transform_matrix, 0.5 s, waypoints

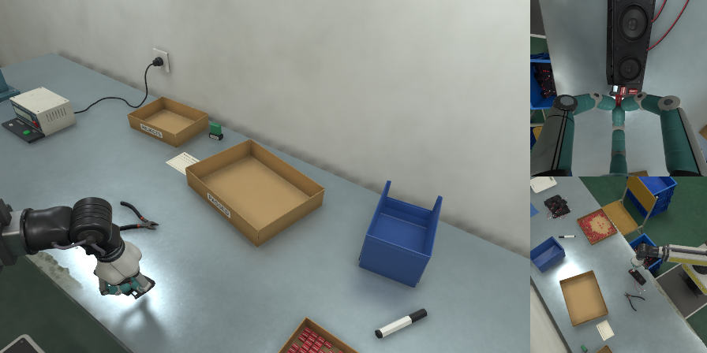R 445 -288 787, 18 1 -98, 91 -37 16, 5, tips 0 -13 133, 10 7 133, -5 3 132. Camera 175 -826 1546, 64 44 -62, 59 -81 3
matrix: 0.363 0.915 0.176 0.445 0.929 -0.370 0.006 -0.288 0.070 0.161 -0.984 0.787; gripper: 0.005; thumb: 0.000 -0.013 0.133; index: 0.010 0.007 0.133; middle: -0.005 0.003 0.132

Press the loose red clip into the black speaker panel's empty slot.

matrix: 0.364 0.915 0.176 0.445 0.929 -0.370 0.005 -0.288 0.070 0.162 -0.984 0.756; gripper: 0.000; thumb: 0.000 -0.010 0.131; index: 0.006 0.001 0.129; middle: -0.004 0.002 0.131
